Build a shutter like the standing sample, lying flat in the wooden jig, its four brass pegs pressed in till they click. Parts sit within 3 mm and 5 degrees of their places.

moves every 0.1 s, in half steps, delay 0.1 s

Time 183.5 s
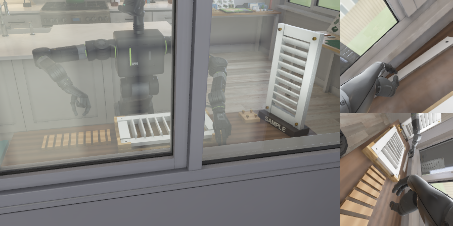C527 R389677603502591458600500506023t515528625i524565625m506566626r490540566l478539559e323632683 L557704586503598480487520597016t524431602i521408626m504394626r490460566l478461560e565647695

Lt502489489i500497500
Lt502492493i500497500
Li500497500
L500500500t501497497i500497500
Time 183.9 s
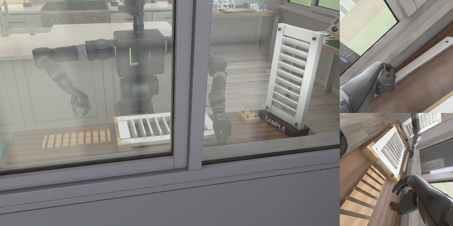C527 R389677603502591458600500506023t515528625i524565625m506566626r490540566l478539559e323632683 L557704586503598480487520597007t526419591i521401626m504394626r490460566l478461560e565647695

L502508493i500497499
L503518485t500497497i500496499
L506528475
L506534469i500499500
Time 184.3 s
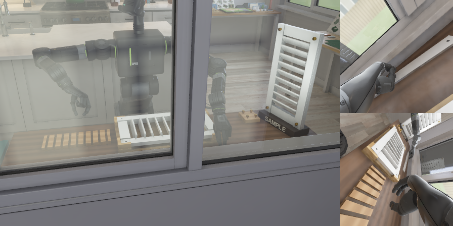C527 R389677603502591458600500506023t515528625i524565625m506566626r490540566l478539559e323632683 L557707583502598480487520597009t527418591i521394624m504394626r490460566l478461560e561649692

L506530472
L504520479
L505514481
L505512483
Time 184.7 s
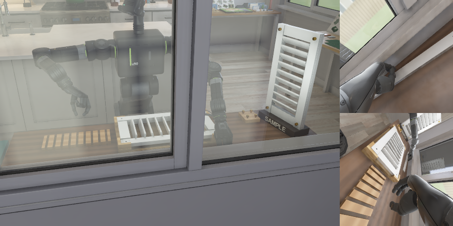C527 R389677603502591458600500506023t515528625i524565625m506566626r490540566l478539559e323632683 L558713577502598480487520597010t526418592i521392623m504394626r490460566l478461560e553652686

L503512490
L502510499
L500504516
L495500529e540490527
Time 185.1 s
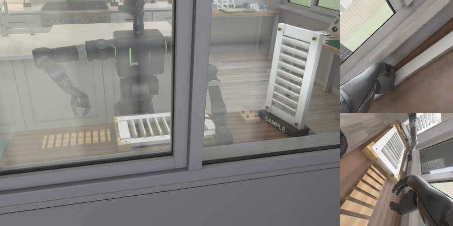C527 R389677603502591458600500506023t515528625i524565625m506566626r490540566l478539559e323632683 L558716575502598480487520597010t526418592i521392623m504394626r490460566l478461560e550654684

L494498541
L491498543
L490498542m500501500
L490498536
